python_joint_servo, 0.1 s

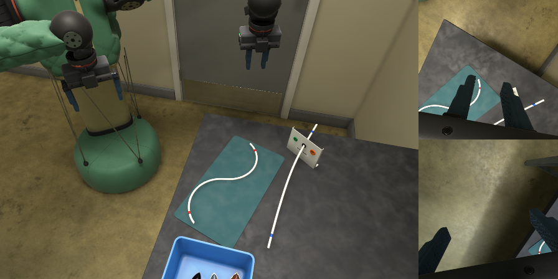R joints 100 28 -84 113 -78 96 -94, 641 29 256, 0 0 -100, 0 100 0, 110. L joints 135 67 -127 105 106 -96 13, 688 505 275, -8 5 -100, 34 94 2, 36. Torso joints 547. Camera 1338 70 799, -61 26 -75, 40 92 0
right.servo_j([1.745, 0.492, -1.466, 1.965, -1.362, 1.682, -1.648])
right.gripper.move(0.110)
left.servo_j([2.359, 1.171, -2.220, 1.834, 1.858, -1.678, 0.226])
left.gripper.move(0.036)
torso.move(0.547)

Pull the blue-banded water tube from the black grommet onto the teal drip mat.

left.servo_j([2.281, 1.083, -2.216, 1.724, 1.859, -1.632, 0.073])
